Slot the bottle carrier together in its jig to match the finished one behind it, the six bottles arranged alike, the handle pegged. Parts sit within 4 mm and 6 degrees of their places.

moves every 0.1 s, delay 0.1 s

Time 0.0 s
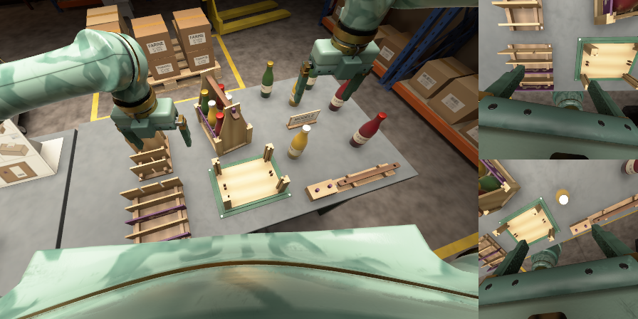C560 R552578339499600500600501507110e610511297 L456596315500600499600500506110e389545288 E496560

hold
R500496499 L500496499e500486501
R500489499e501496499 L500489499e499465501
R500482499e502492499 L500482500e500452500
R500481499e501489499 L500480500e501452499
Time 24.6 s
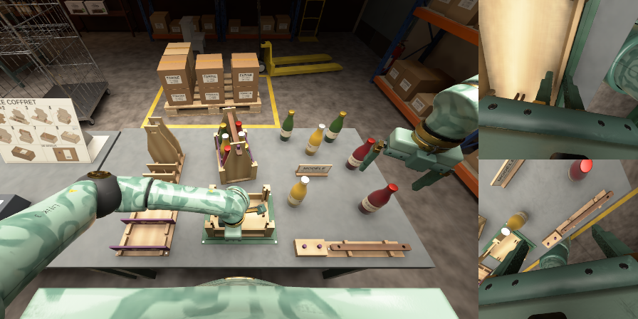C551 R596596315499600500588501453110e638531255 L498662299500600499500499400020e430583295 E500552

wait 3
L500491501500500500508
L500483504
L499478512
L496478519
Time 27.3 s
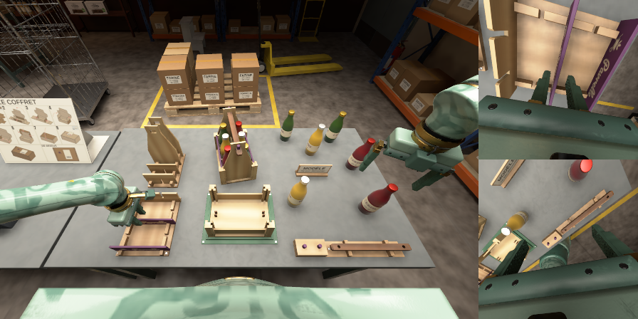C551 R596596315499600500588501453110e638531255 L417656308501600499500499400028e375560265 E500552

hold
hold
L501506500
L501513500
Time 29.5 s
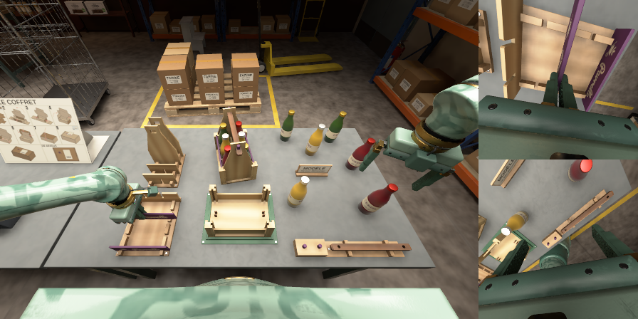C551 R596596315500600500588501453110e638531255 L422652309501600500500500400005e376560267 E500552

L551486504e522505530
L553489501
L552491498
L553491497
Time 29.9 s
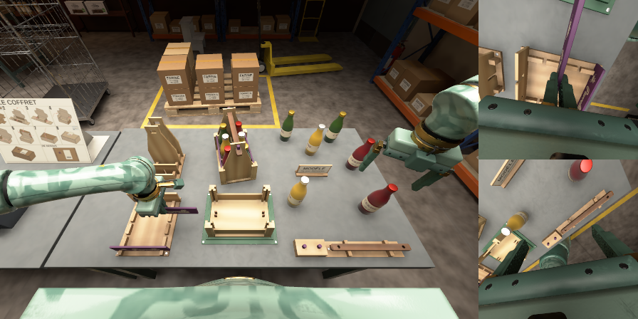C551 R596597315500600500588501453110e638531255 L442645311500600499500499400005e384562279 E500552

L553491498
L553492500
L553492503
L551490510
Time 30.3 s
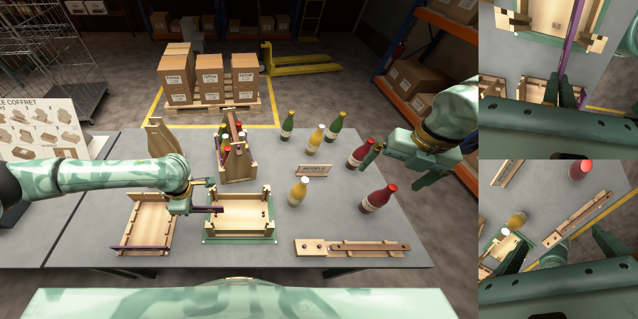C551 R596597315500600500588500453110e638531255 L465642310500600499500499400005e398566291 E500552

L548490518
L545490526
L540490532
L533493533
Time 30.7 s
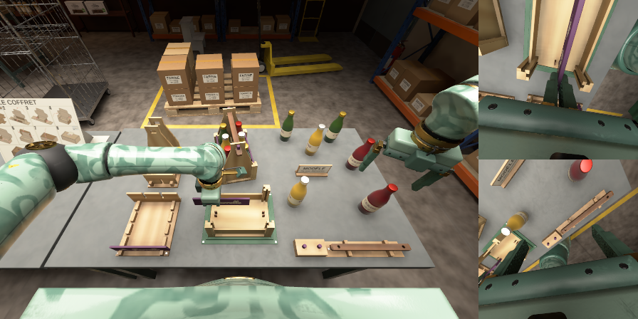C551 R596596315500600500588500453110e638531255 L486638318500600499500499400005e417566301 E500552

L526496531
L517501524
L509505516
L503505508
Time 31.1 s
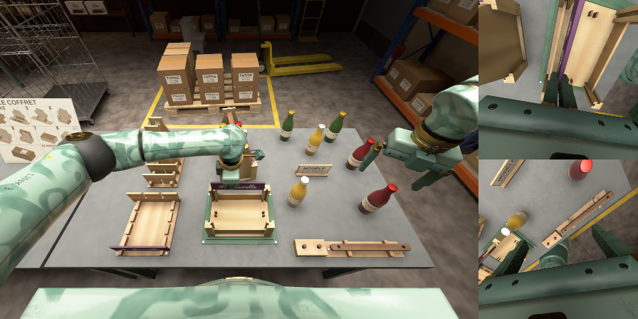C551 R596597315500600500588501453110e638531255 L497637330500600499500499400005e432565305 E500552

hold
hold
hold
L500501500500500499500
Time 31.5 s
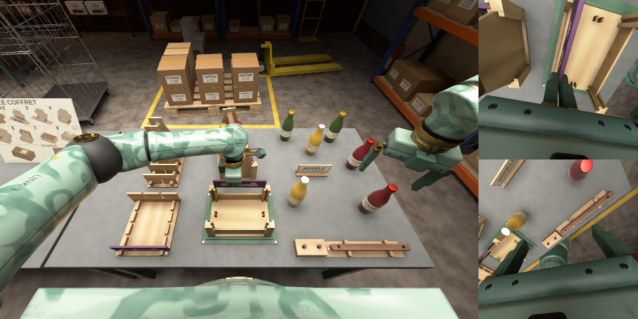C551 R596597315500600500588501453110e638531255 L498638332500600499500499400005e433566305 E500552

L501503500500500497500
L500504500
L499503500
L499502500
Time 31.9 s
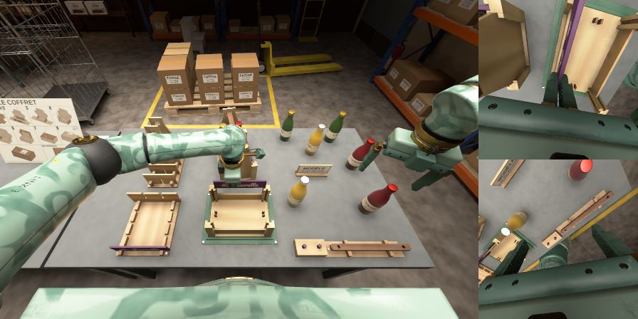C551 R596597315499600500588501453110e638531255 L499639332503600499500499400005e433567304 E500552

L499502499500500501500
L499503499
L500503500500500501500
hold
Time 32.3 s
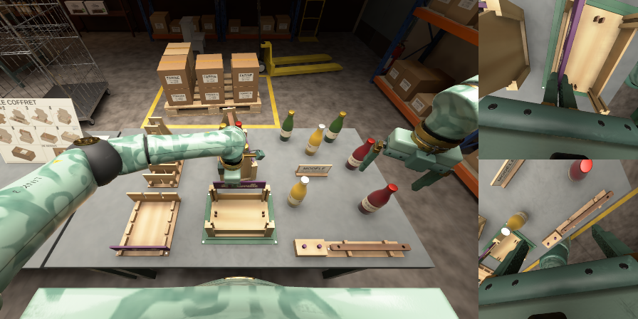C551 R596597315499600500588501453110e638531255 L498640332502600499500499400005e433568304 E500552

hold
hold
L500506499500500501500
L500513499
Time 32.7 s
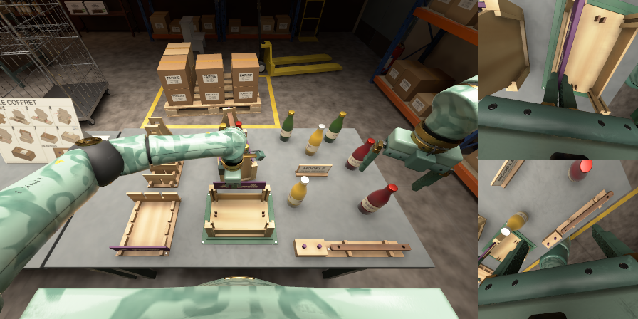C551 R596597315499600500588501453110e638531255 L498641332501600499500499400005e433568304 E500552

L500519500
L500520500
L500518499
L500513499
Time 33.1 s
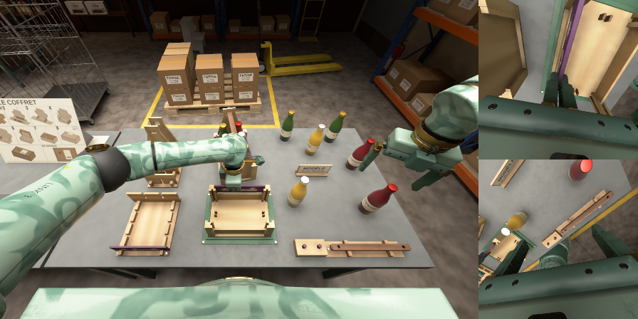C551 R596597315499600500588501453110e638531255 L498648332500600499500499400005e436572302 E500552

hold
L500501500
L500500500500500500500
hold
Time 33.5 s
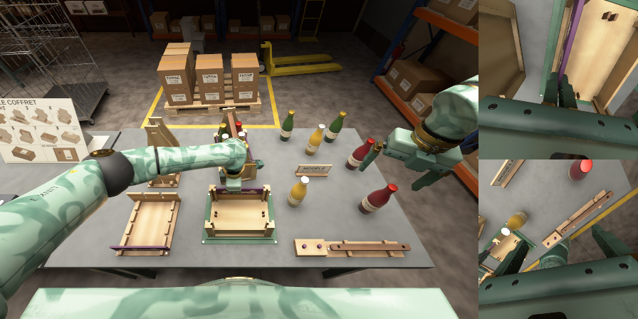C551 R596597315499600500588501453110e638531255 L498652332500600499500499400005e437573301 E500552

L500500500500500500515
hold
hold
hold
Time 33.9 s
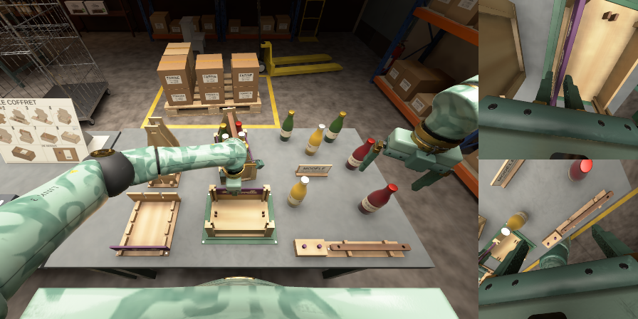C551 R596597315499600500588501453110e638531255 L498652332500600499500499400020e437573301 E500552

hold
hold
L499492499500500500508
L496483498
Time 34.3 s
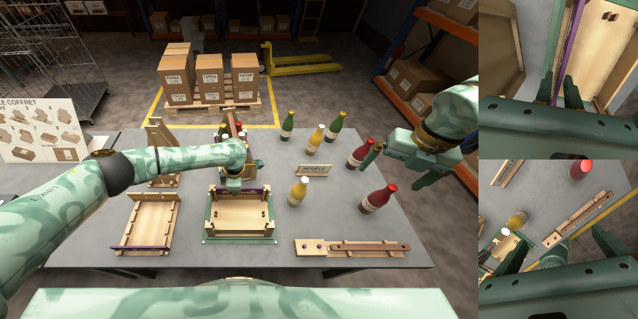C551 R596597315499600500588501453110e638531255 L498652332500600499500499400020e437573301 E500552

L489478494
L480477488
L469482482
L460489477
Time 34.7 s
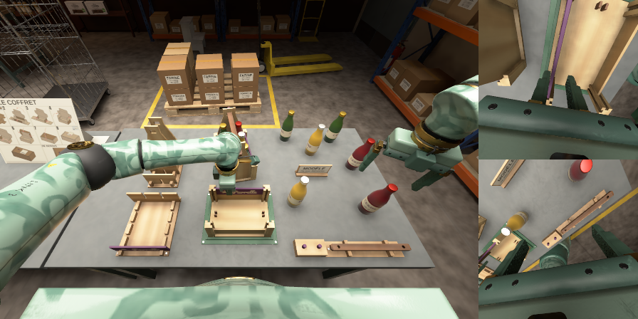C551 R596597315499600500588501453110e638531255 L492642329500600500500500400028e429569303 E500552

L454494475
L453497474
L453500473
L454501473
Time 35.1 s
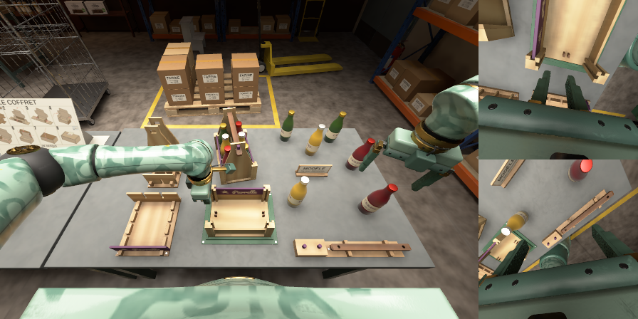C551 R596597315499600500588501453110e638531255 L476640320501600500500500400028e409566297 E500552

L453501473
L453500472
L453500473
L453500473
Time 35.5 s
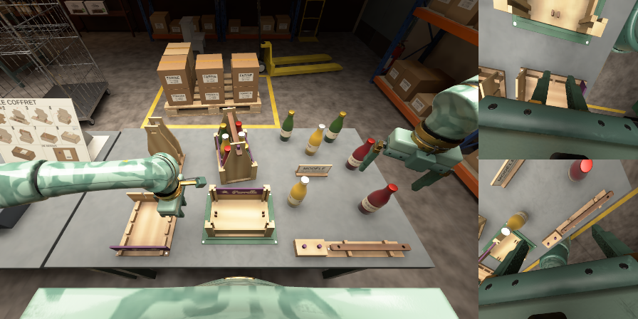C551 R596597315499600500588501453110e638531255 L454640307501600499500499400028e391564286 E500552

L454500474
L454501474
L454502474
L455505474
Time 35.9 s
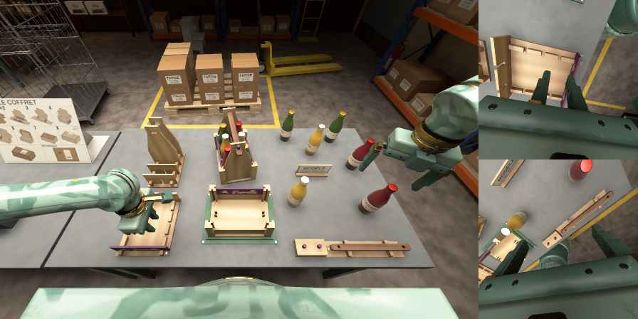C551 R596597315499600500588501453110e638531255 L437640298501600499500499400028e376558269 E500552

L460512477
L467520480
L476528486
L485532492
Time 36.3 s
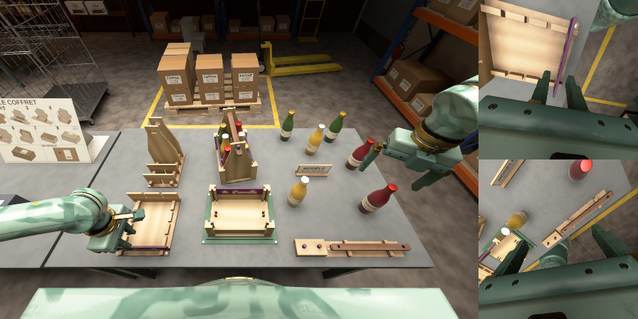C551 R596596315499600500588501453110e638531255 L419646287501600499500499400028e368552254 E500552

L493527496
L497519498
L499510499
hold
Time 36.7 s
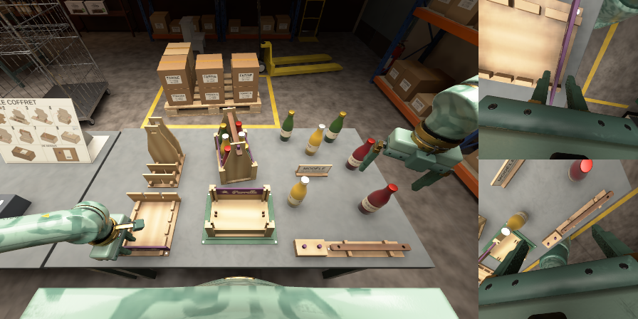C551 R596596315499600500588501453110e638531255 L416657286501600499500499400028e369556253 E500552

hold
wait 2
L500507500
L501514500
L501516500
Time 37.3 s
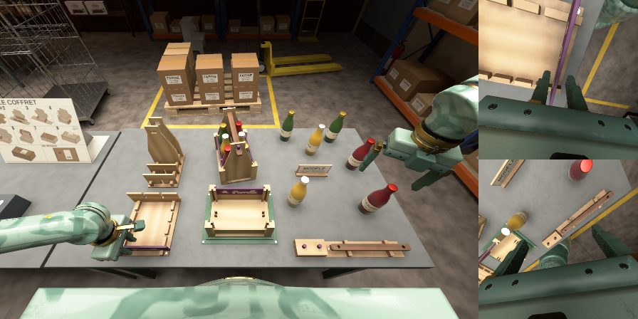C551 R596596315500600500588501453110e638531255 L416658286501600499500499400028e370557254 E500552

L501513500
L500507500
hold
L500500500
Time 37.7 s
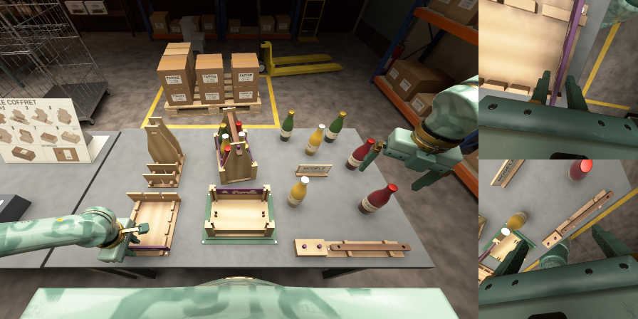C551 R596597315500600500588501453110e638531255 L416664286500600499500499400028e371560256 E500552

L500500500500500500472
hold
hold
hold
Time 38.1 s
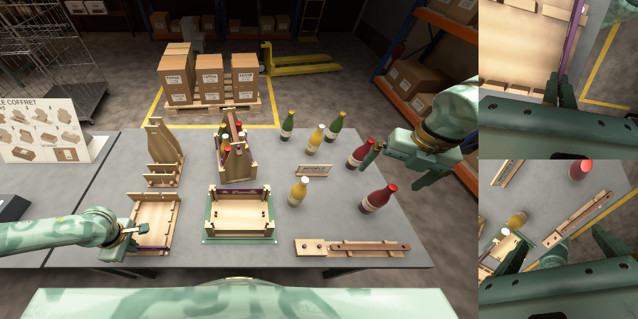C551 R596597315500600500588501453110e638531255 L416664286501600499500499400005e371560256 E500552

hold
hold
L500491500
L501482500
L505475500
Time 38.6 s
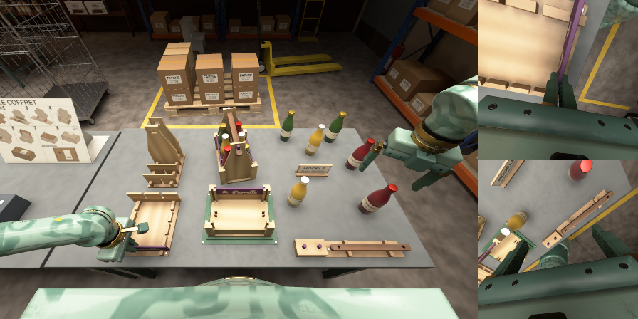C551 R596597315500600500588501453110e638531255 L416662286501600499500499400005e371560255 E500552

L512472501e497489501
L525474501e502496510
L537477501
L546482499
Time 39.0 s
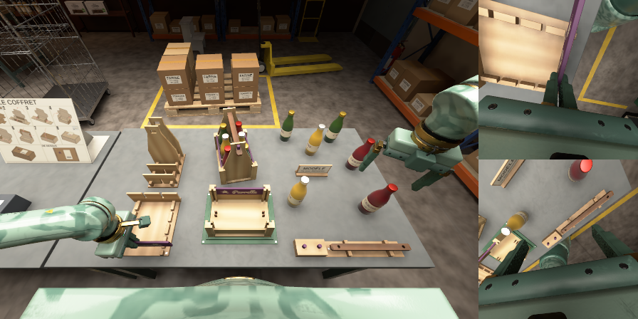C551 R596596315500600500588501453110e638531255 L424650286500600499500499400005e370556256 E500552

L549486498
L551489495
L552491492
L552492490
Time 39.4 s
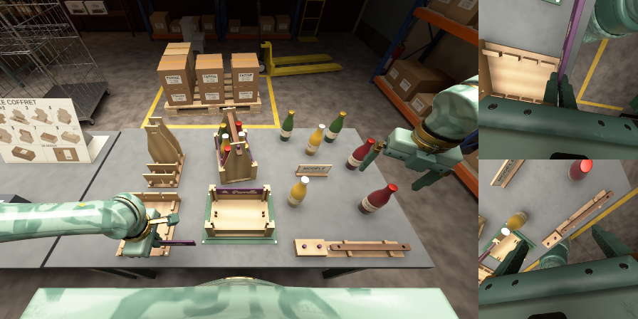C551 R596596315500600500588501453110e638531255 L444645285500600499500499400005e377563267 E500552

L552491491
L551491494
L552491497
L551491504
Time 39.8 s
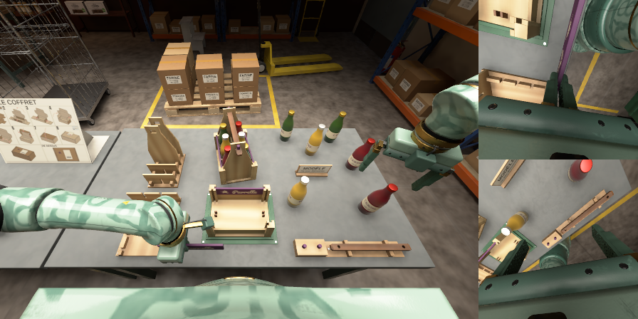C551 R596596315500600500588501453110e638531255 L463642282500600499500499400005e392572282 E500552

L550490511
L546490520
L542491526
L535493529
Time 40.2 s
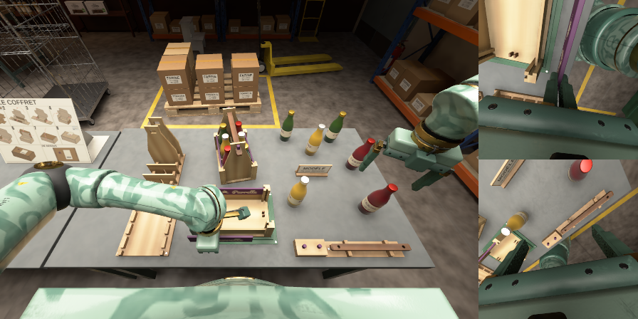C551 R596596315500600500588501453110e638531255 L487637288500600499500499400005e413574295 E500552

L528496528
L519501521
L511505514
L504504507
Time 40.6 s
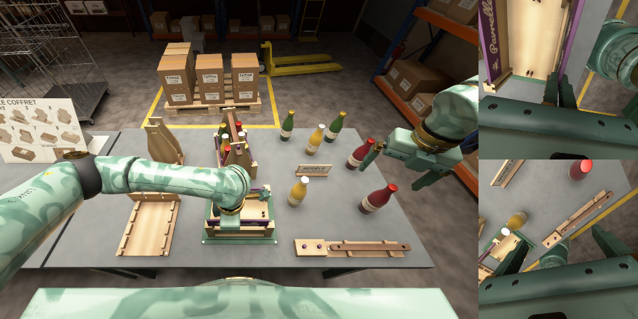C551 R596596315500600500588501453110e638531255 L497637298500600498500498400005e425573300 E500552

hold
hold
L500500499
hold
L500502499500500499500
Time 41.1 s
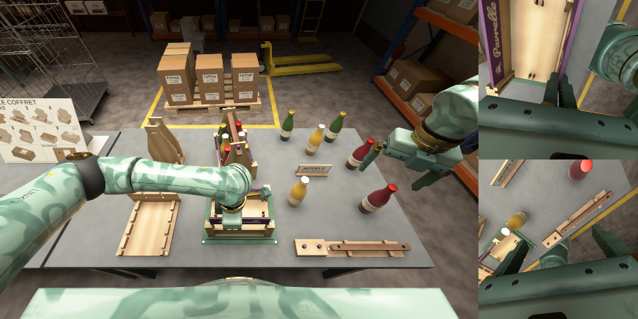C551 R596596315499600500588501453110e638531255 L498638299500600499500499400005e426574300 E500552

L500503499500500498500
L500503500500500498500
L500502500
L499502500
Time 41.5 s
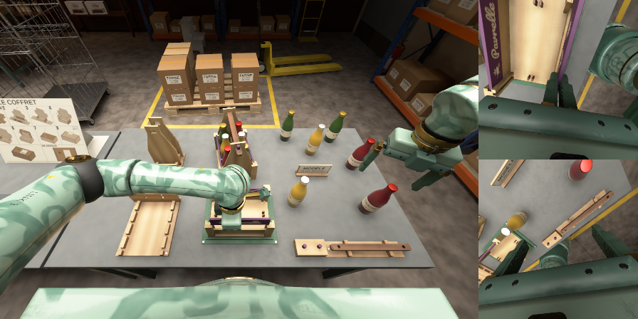C551 R596596315499600500588501453110e638531255 L498639299502600499500499400005e425575299 E500552

L498502499
L499503499500500501500
L500503500
L501502500500500501500
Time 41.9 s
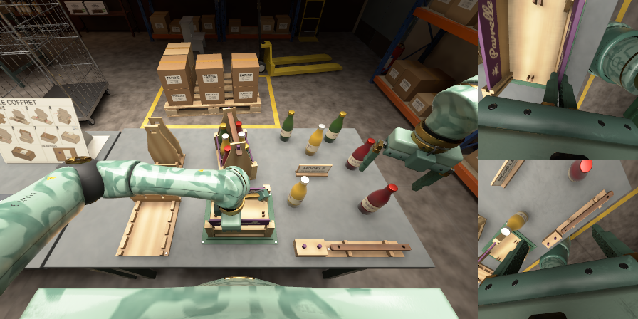C551 R596596315499600500588501453110e638531255 L498640299501600499500499400005e425575298 E500552

hold
hold
hold
L499506500
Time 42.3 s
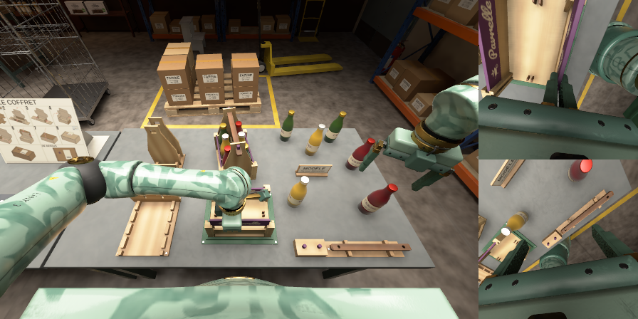C551 R596596315499600500588501453110e638531255 L498641299501600499500499400005e426576298 E500552

L499513500500500501500
L499519499
L500520499
L500518499
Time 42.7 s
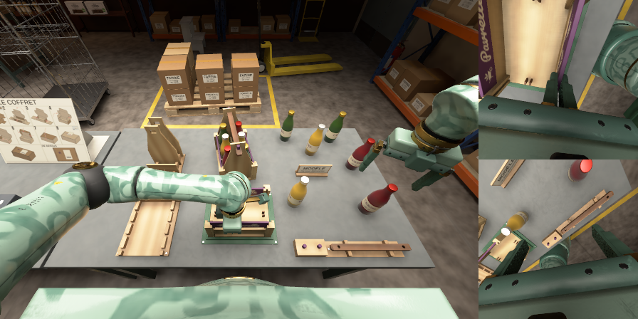C551 R596596315499600500588501453110e638531255 L498645299500600498500498400005e426578297 E500552

L500513500
hold
L500501500
hold
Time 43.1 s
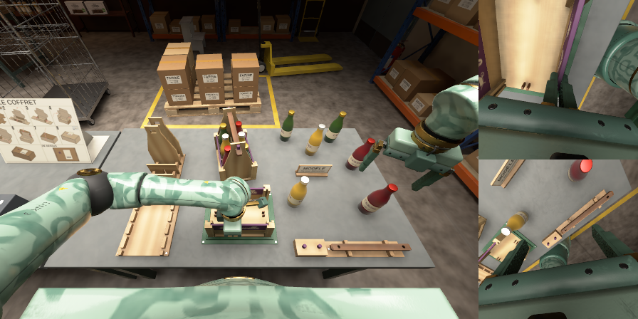C551 R596596315499600500588501453110e638531255 L498651299500600499500499400005e427581295 E500552

hold
L500500499500500500515
hold
hold
hold
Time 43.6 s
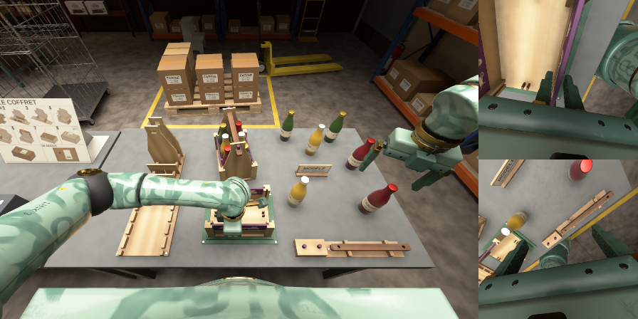C551 R596596315499600500588501453110e638531255 L498651299500600499500499400020e427581295 E500552

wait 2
L499492501500500500508
L496483501
L489478504
L480477507
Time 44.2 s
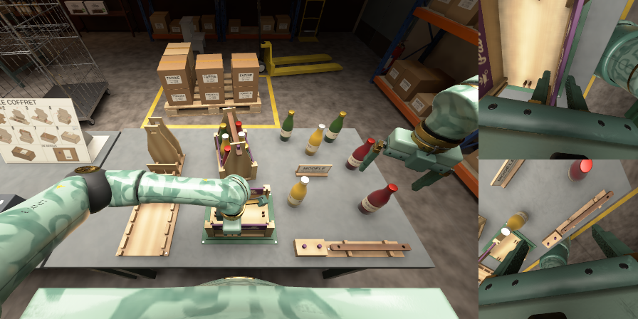C551 R596596315499600500588501453110e638531255 L497648299500600499500499400028e426579296 E500552

L468482512
L458488516
L453495517500500501500
L452498518
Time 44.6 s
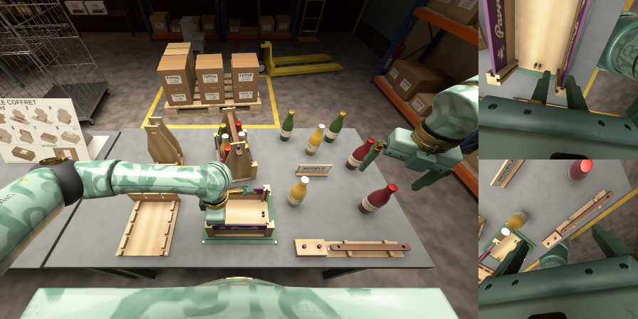C551 R596596315499600500588501453110e638531255 L487641303500600499500499400028e414573296 E500552

L451499519501500500500
L451499518
L450500518
L451500518
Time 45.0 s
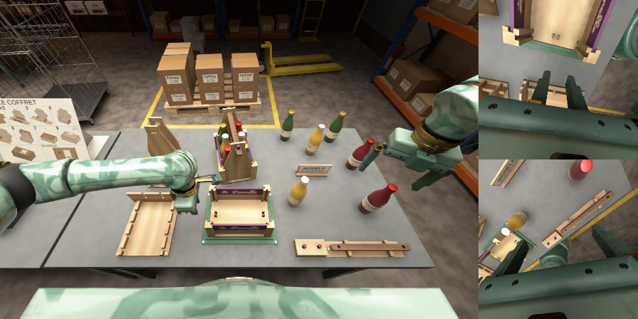C551 R596596315499600500588501453110e638531255 L464640312500600500500500400028e397568289 E500552

L451500519
L452500519
L451500518
L451500518
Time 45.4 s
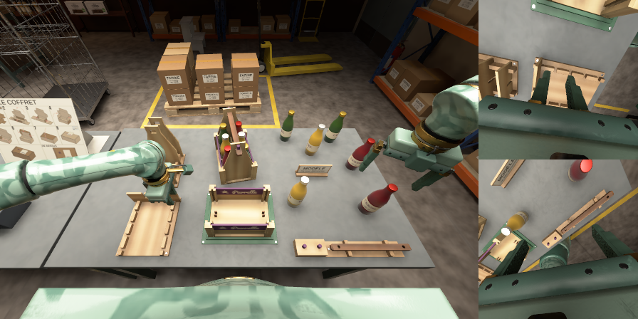C551 R596596315499600500588501453110e638531255 L446640319500600500500500400028e386563281 E500552

L452503518
L456508517501500501500
L465515513
L475521509
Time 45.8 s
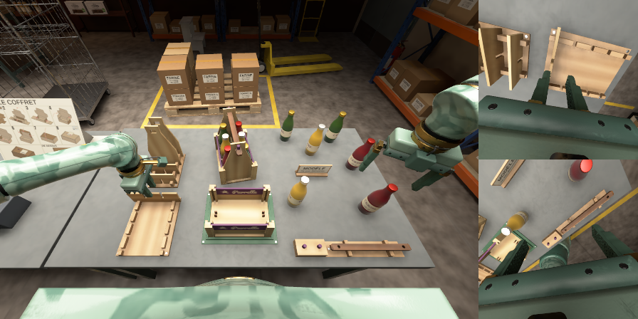C551 R596596315499600500588501453110e638531255 L424642328500600500500500400028e381561275 E500552

L487521505
L494517502
L499509500
hold
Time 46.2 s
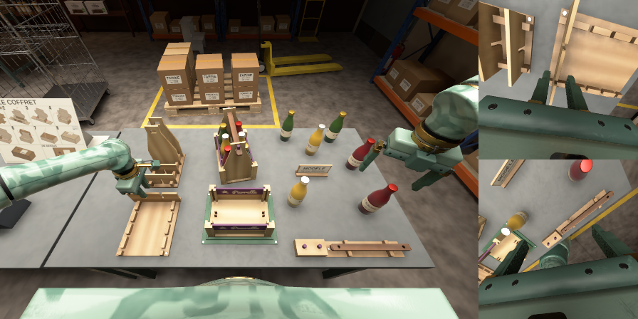C551 R596596315500600500588501453110e638531255 L417650331500600500500500400028e382564275 E500552

hold
hold
L500508500
L500516501
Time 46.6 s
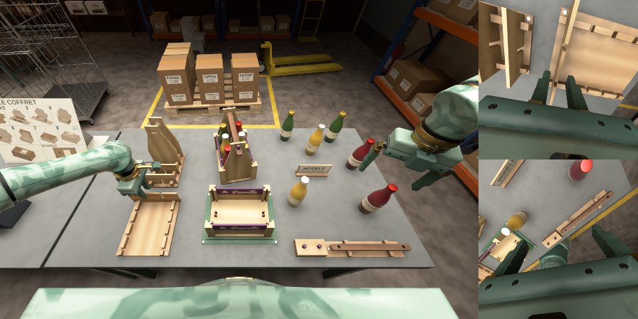C551 R596596315500600500588501453110e638531255 L417651331500600500500500400028e382564275 E500552

L501518500499499499500
L500514500
L500508500500500500500
hold
